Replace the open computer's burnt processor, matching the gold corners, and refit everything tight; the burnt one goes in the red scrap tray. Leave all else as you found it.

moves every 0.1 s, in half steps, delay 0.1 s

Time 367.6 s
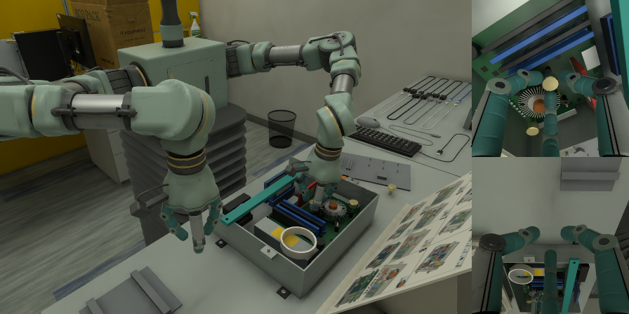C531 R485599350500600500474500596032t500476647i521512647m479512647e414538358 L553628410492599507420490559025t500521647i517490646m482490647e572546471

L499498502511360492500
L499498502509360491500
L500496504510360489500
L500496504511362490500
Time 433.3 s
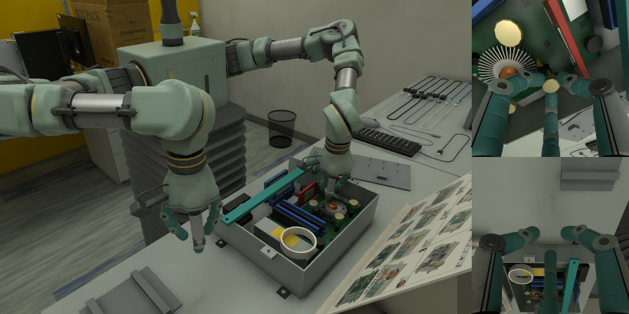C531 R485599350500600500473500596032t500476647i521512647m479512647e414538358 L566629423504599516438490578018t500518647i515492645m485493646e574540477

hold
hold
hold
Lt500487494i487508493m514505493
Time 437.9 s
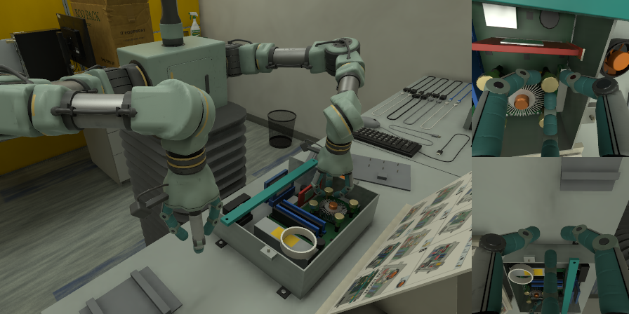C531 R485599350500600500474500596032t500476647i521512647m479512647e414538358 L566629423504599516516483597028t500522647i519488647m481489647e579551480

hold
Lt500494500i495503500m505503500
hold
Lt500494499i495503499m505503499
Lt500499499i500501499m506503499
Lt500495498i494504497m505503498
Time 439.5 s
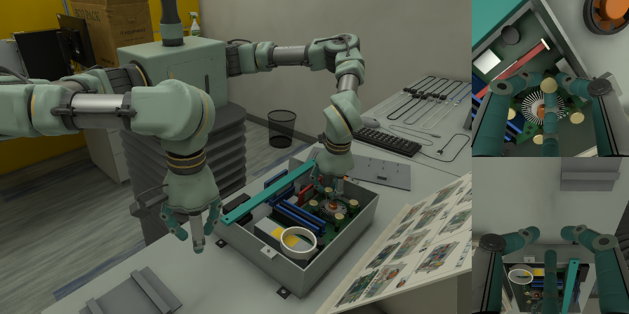C531 R484599350500600500474500596032t500476647i521512647m479512647e414538358 L566629423504599516583487554018t500516647i516489647m486492646e578549480

L500496504508636521500t500487494i482514489m517508491
L500496504507636523500t500488494i483514489m516508491
L500498504507636523500t500487494i481515488m519509490
L499498506507636523500t500486493i480516486m521510488
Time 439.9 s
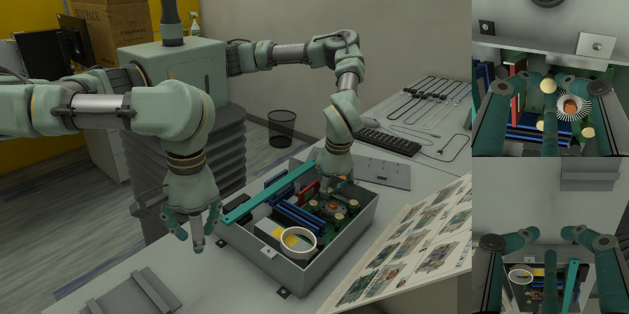C531 R484599350500600500474500596032t500476647i521512647m479512647e414538358 L566629423505599516597499476018t500515646i516489648m485492647e577546479

L499498506507636523500t500485492i479517485m522510487
L501498507508636521500
L501498507508636521500
L501496507508636521500
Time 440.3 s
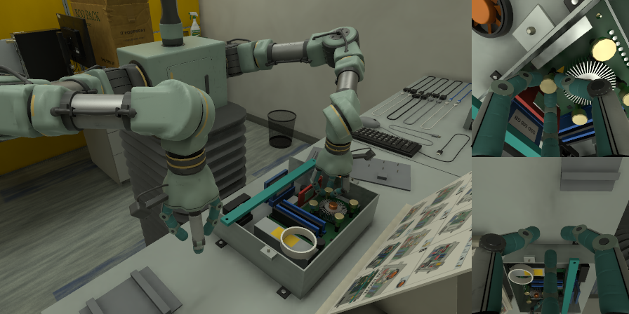C531 R484599350500600500474500596032t500476647i521512647m479512647e414538358 L566629423505599516548511413018t500514646i515489648m485492647e577544478

L503496508509636522500
L504498506509636522500t500486493m524509486
L504498506509636522500
L504498506507636523500
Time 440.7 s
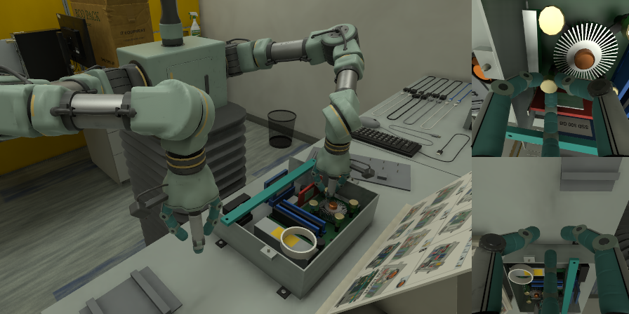C531 R484599350500600500474500596032t500476647i521512647m479512647e414538358 L566629423505599516469517406018t500515645i514489647m484492647e576542478

L506498507507636523500
L506498507507636523500
L506498505508636521500i481517486m525508485
L505498504508636521500
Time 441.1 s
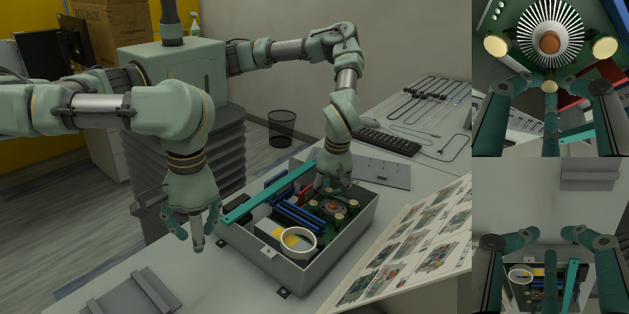C531 R484599350500600500473500596032t500476647i521512647m479512647e414538358 L566629423504599516409510460018t500516646i514490647m484493647e575541478

L505498504508636521500i482515487m525507485
L505498504508636521500
L504498502508636521500
L504498502508638521500
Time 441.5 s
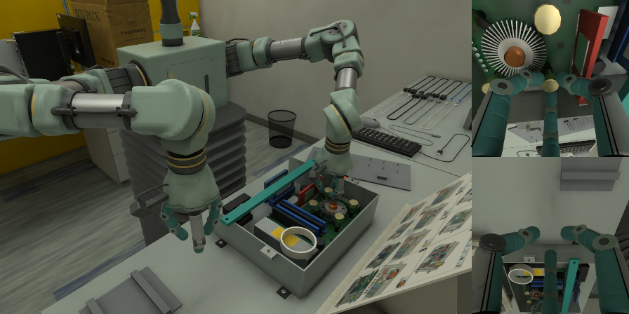C531 R485599350500600500473500596032t500476647i521512647m479512647e414538358 L566629424504599516408497539018t500517647i515492646m486492647e575540477

L502498501508638521500
L501498503505612518500
L501498503504568511500i480512489m522507487
L501498503502530505500
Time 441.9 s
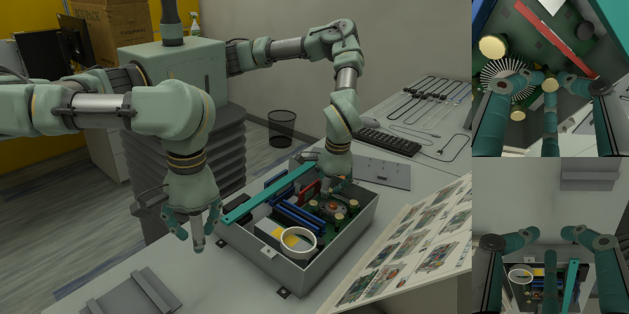C531 R485599350500600500473500596032t500476647i521512647m479512647e414538358 L566629423504599516459487590018t500517647i516492646m487492646e574539477

Lt500487494i485508493m516504492
Lt500486494i484509493
Lt500484493i482510491m518506490
Lt500492497i490505496m510503496
Lt500500499i499500500m500501500
Lt500502500i501499500m499499500
Lt500503500i502499500m498498500
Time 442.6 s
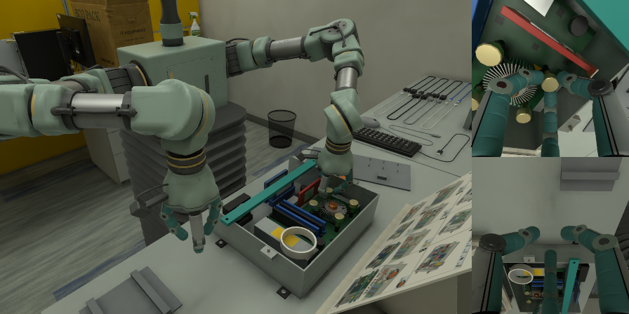C531 R484599350500600500474500596032t500476647i521512647m479512647e414538358 L566629423504599516466486593019t500518648i517492646m486492647e574539477

Lt500502499i502499499m498498499
Li501499500
Li501499500
hold
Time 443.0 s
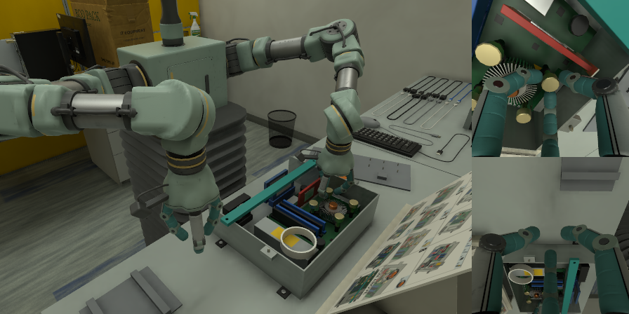C531 R485599350500600500474500596032t500476647i521512647m479512647e414538358 L567629423504599517466486593025t500521647i519491646m484490646e574539476

L498494504498476495500i499500500m498499500
L498490504497432488500i499500500m498499501
L499486502495392482500i499499500
L501486503494372480500
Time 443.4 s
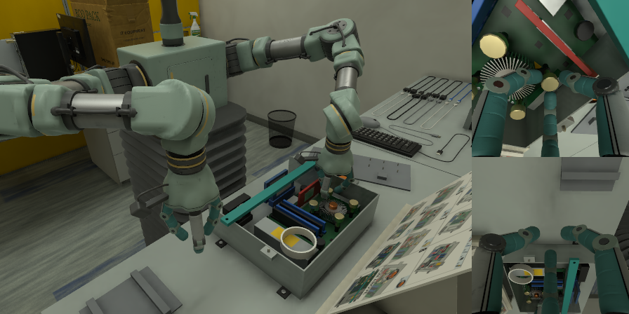C531 R485599350500600500473500596032t500476647i521512647m479512647e414538358 L566628423505598517446489583026t500521647i519490646m482489646e574539476

L501488503492366479500e498496499
L500494504493364477500e499500497
L500496504493364477500
L498498504493364477500
